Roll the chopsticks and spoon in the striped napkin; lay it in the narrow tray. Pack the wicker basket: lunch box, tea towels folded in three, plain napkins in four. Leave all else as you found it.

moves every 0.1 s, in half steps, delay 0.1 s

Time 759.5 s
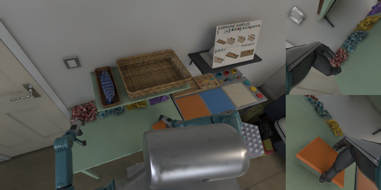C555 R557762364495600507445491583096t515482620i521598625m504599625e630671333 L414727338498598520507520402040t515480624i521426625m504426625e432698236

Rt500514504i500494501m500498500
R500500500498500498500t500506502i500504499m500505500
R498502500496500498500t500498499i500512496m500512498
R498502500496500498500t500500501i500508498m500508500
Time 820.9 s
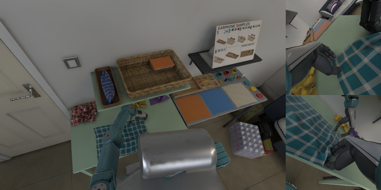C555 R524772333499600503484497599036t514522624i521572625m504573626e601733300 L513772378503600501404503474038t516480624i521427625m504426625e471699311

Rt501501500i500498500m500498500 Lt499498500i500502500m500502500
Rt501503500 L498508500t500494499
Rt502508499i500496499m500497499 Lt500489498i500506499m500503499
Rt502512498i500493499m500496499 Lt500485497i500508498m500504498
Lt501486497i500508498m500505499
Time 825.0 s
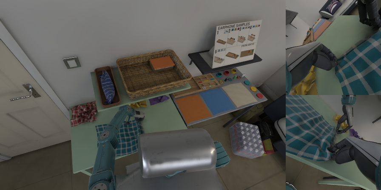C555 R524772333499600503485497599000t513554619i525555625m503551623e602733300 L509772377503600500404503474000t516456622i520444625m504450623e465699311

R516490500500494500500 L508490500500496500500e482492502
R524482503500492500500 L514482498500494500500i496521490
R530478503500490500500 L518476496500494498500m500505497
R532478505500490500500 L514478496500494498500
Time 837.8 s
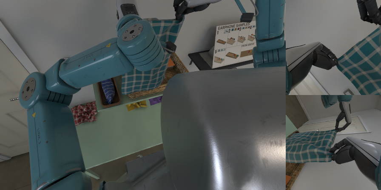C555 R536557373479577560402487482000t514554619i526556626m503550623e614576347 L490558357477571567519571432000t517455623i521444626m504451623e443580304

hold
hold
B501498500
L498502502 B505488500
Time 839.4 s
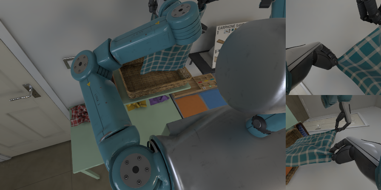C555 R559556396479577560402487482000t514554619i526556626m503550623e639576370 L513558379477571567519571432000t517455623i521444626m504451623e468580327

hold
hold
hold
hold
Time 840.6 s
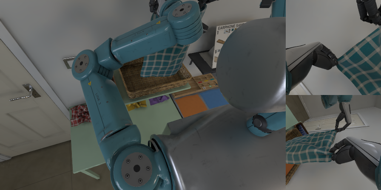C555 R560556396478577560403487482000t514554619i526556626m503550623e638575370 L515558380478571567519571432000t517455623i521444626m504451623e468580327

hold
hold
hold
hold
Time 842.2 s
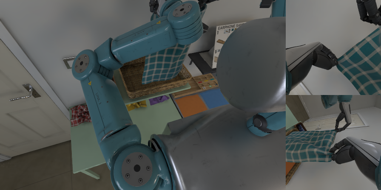C555 R560556396478577560403487482000t514554619i526556626m503550623e639575370 L515558380478571567519571432000t517455623i521444626m504451623e468580327

hold
hold
hold
hold
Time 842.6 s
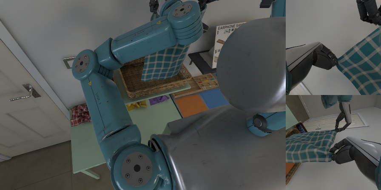C555 R560556396478577560403487482000t514554619i526556626m503550623e639575370 L515558380478571567519571432000t517455623i521444626m504451623e468580327

hold
hold
hold
hold
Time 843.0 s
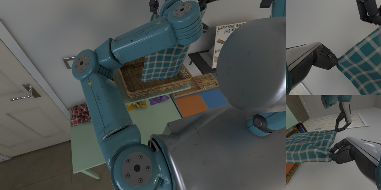C555 R560556396478577560403487482000t514554619i526556626m503550623e639575370 L515558380478571567519571432000t517455623i521444626m504451623e468580327

hold
hold
hold
hold
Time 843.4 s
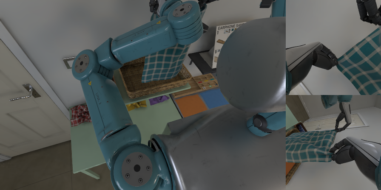C555 R560556396478577560403487482000t514554619i526556626m503550623e639575370 L515558380478571567519571432000t517455623i521444626m504451623e468580327

hold
hold
hold
hold
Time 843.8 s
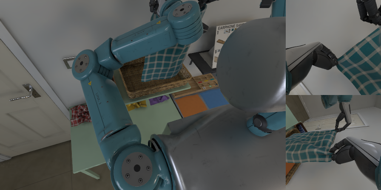C555 R560556396478577560403487482000t514554619i526556626m503550623e639575370 L515558380478571567519571432000t517455623i521444626m504451623e468580327

hold
hold
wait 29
R502516504496502500500 L498516504496500500500
R502532506494502498500 L496530504494500500500
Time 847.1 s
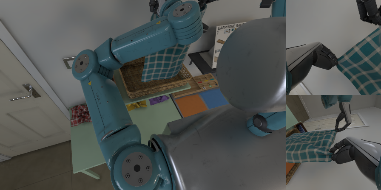C555 R560557396478577560403487482000t514554619i526556626m503550623e639575370 L515558380478571567519571432000t517455623i521444626m504451623e468580327

R502546510492502496500 L494542506492500498500
R504554512490502496500 L494550506490500496500
R504560512488502496500 L492556508486500496500
R504560510490502496500 L492556508486500498500
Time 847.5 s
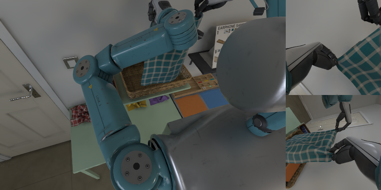C555 R560566397480581555402488483000t514554619i526556626m503550623e640580370 L514567381480575563520566428000t517455623i521444626m504451623e467585327

R504558512490502496500 L492552508488498498500
R504552514492502496500 L492548510488498498500
R502544516494500496500 L490540514488498496500
R498536518496500496500 L488534516488500496500
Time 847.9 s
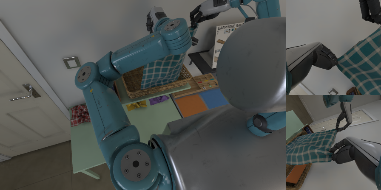C555 R560577399482585550402488484000t514554619i526557626m503550623e642586369 L514578382481581556521559422000t517455623i521444626m504451623e466591326

R497530524496502498500 L486530520488500498500e492508494
R495528528496502498500 L485526526488498498500
R495528530 L485526528490498498500
R495530532498502498500 L485528528492500498500
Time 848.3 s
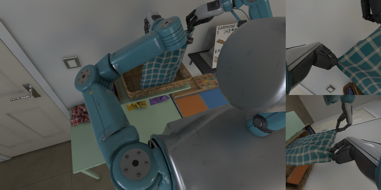C555 R559583403482586548402489484000t514554619i526557626m503550623e641589369 L512583387483585549523552418000t517455623i521444626m504451623e466593326

R495534534496502498500 L483532530494500498500
R495536534 L483534532494500498500
R493540538498502496500 L483538534
R491544542496502496500 L483542538496498500500
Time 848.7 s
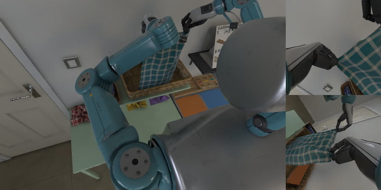C555 R557589409483587546402489484000t514554619i526557626m503550623e639592370 L510590393485588546523548416000t517455623i521444626m504451623e465596325

R491546544 L481544540496498500500
R491546546498502498500 L479544543496500500500
R489548546496502498500 L479546543496500500500
R489548546496502496500 L479546543496500500500
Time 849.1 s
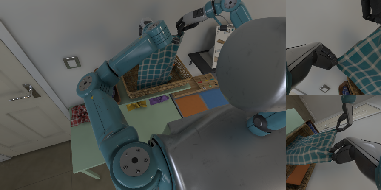C555 R554597417483588544402489484000t514554619i526557626m503550623e635595371 L507598401485589544524546414000t517455623i521444626m504451623e465600324

R491546546 L479546543496500500500e498510496
R491544544498502498500 L481544542
R493544542 L481540538498498498500
R493542538498502496500 L483538534
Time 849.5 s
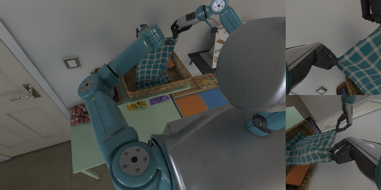C555 R551606426484590541402490485000t514554619i526556626m503550623e630597372 L504607410486590541524544413000t517455623i521444626m504451623e466603323

R495536534498502496500 L483534530498500500500
R497530530 L485530526
R499526524 L486522520
R500520518498502498500 L488518514
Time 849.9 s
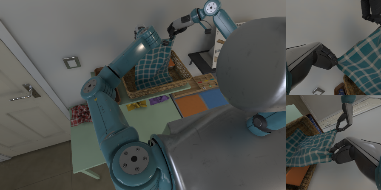C555 R548612432485590540402490485000t514554619i526556626m503550623e625598372 L502613416486590540524543413000t517455623i521444626m504451623e467605324

R504514510
hold
R506506504 L494504502
L494504502498498500500
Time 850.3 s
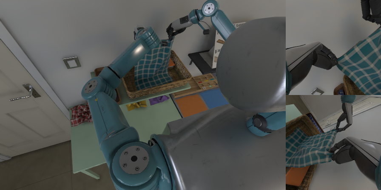C555 R548614433485591539402490485000t514554619i526557626m503550623e623598373 L501614417486590541524543413000t517455623i521444626m504451623e468606324

hold
hold
hold
hold
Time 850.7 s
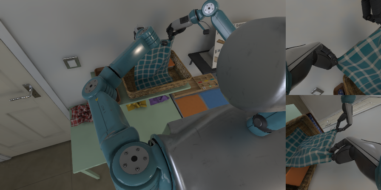C555 R548614433485591539402490485000t514554619i526557626m503550623e623598373 L501614417487591540525542413000t517455623i521444626m504451623e468605324

hold
hold
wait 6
R510498496 L498494492500500502500
R512488486502504500500 L502484482
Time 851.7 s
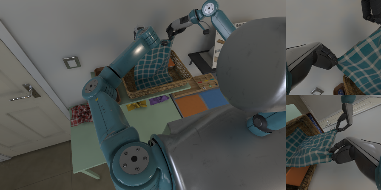C555 R548614433485591539402490485000t514554619i526557626m503550623e623598373 L501614417487591540525542413000t517455623i521444626m504451623e468605324

R513480476 L503476474502500502500
R515474470502504502500 L505470468
R517470466502506502500 L507464464502498502500
R517466464502506502500e540492493 L511460462502498502500
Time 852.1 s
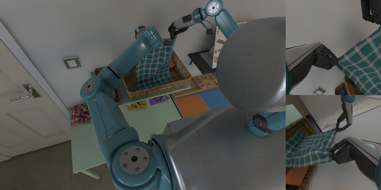C555 R550609428484590541402489486000t514554619i526556626m503550623e627598372 L503609412486590542524544413000t517455623i521444626m504451623e467605323

R519464460502506502500 L513456458502500502500e490480500
R519462458502506502500 L513456456502500502500e490478500
R517462456502506502500 L513456454504500504500
R517464456502506502500 L513456456
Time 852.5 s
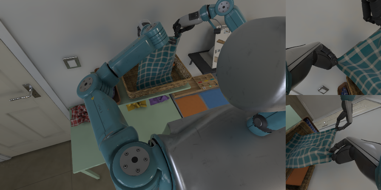C555 R553600419484589544401487490000t514554619i526556626m503550623e635596371 L506600403485589544524546415000t517455623i521444626m504451623e465601323

R517466456502506504500 L513460458502500502500
R517470458502504504500 L513464460502500502500
R517476462502504502500 L511470464
R515482464 L509474468
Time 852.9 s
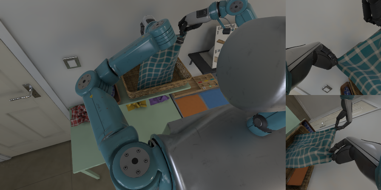C555 R555593410483587546401485493000t514554619i526556626m503550623e641595369 L509591394484587547523549416000t517455623i521444626m504451623e465598324

R515486466500502500500 L509478472502500502500
R515490468500502500500 L509482474
R515494468 L507486476
R515494468502502500500 L507488476
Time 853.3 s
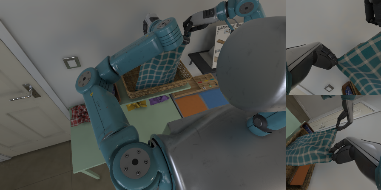C555 R558589402483586547402484493000t514554619i526556626m503550623e644593368 L512586388483586548523551417000t517455623i521444626m504451623e466596325

R515496470 L505488478500498500500
R513496472 L506490480
R510498480 L504492486
R508500488 L502494490500500502500e496490500
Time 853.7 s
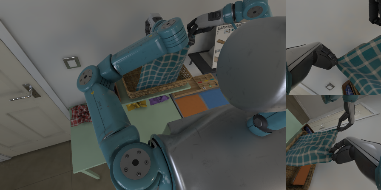C555 R561587395483586549402484494000t514554619i526556626m503550623e648593366 L513583383484586548524551417000t517455623i521444626m504451623e467594326

R506502494
hold
hold
hold
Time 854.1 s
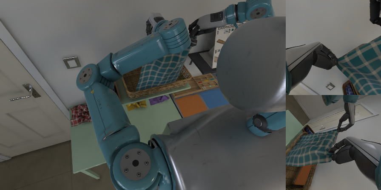C555 R561587393483586549402484494000t514554619i526556626m503550623e649592366 L514582381483586549523551417000t517455623i521444626m504451623e467593326

hold
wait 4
R500506510 L494506506
R498510518 L492510512
R495516526 L490514518
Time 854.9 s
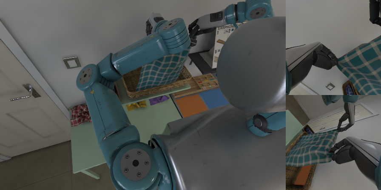C555 R561587394483586548402484493000t514554618i526556626m503550623e648593366 L514583382483586549523551417000t517455623i521444626m504451623e467593326

R493518532 L489518522498500500500
R491520536498500498500 L489522524
R491522536 L489524526
R489524536 L487524526498500500500
